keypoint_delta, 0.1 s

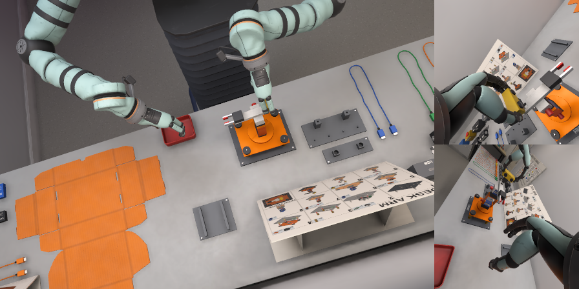R -268 882 371, 0 100 0, 95 0 -30, 60, tips 12 3 105, 20 75 105, 5 75 106. L -1 849 421, 11 99 3, -27 0 96, 49, tips 12 -7 104, 20 -69 105, 5 -69 105. Base. Camera 1124, -14 93 33, 99 15 0

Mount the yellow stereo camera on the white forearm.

R499500500496500501505500498t500500500i500500500m500501500 L498500499501501486494501515t500483498i499508499m500509498 B500500500
